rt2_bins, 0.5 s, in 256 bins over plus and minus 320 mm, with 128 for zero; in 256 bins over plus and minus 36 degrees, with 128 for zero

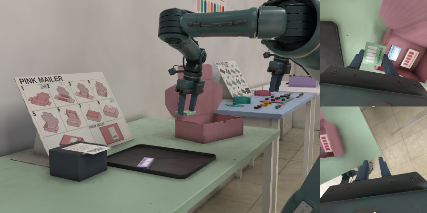R 379 -318 182, 21 0 -98, 0 -100 0, 30. L 497 126 123, 21 1 -98, 4 -100 -1, 53. Base. Camera -392 1144 326, 70 -70 -14, -70 -71 -1

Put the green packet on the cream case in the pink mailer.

0 128 128 128 128 128 128 185 127 75 125 128 128 114 142 128 128 128
